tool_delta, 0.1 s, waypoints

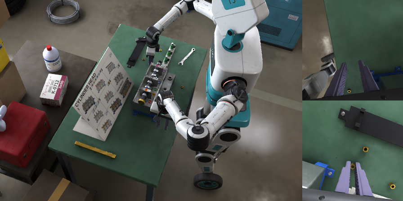R 69 1698 1427, 0 100 0, 15 0 99, 12. L 123 1596 916, 0 100 0, -94 0 34, 32. Base. Camera 2517, 3 83 56, 100 -4 0

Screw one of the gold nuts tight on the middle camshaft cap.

R500500450500500500488 L500500499501500500500 B500500500
